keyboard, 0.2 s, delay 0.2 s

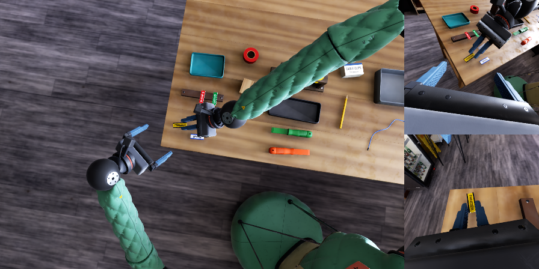R -55 959 162, -77 64 -4, -5 0 100, 18. L -145 881 92, 58 64 51, 67 -1 -75, 110. Camera 1804, 1 99 13, 100 -1 0

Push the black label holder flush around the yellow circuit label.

R> a5 f9 s6 e5 x18
